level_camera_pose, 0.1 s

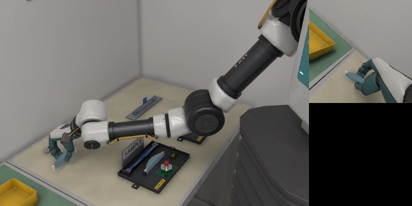R -303 640 811, -13 99 6, -90 -14 41, 15, tips 15 31 124, 23 61 125, 6 60 126, -10 40 59, -21 40 53. Base. Camera 1477, -1 48 88, 100 1 0
R424660453487599506410486541015t500500500i500500500m500500500r500500500l500500500 B500500500

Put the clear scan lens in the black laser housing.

R424659453487599506410486541000t501509498i500497499m500495499r500501498l500501498
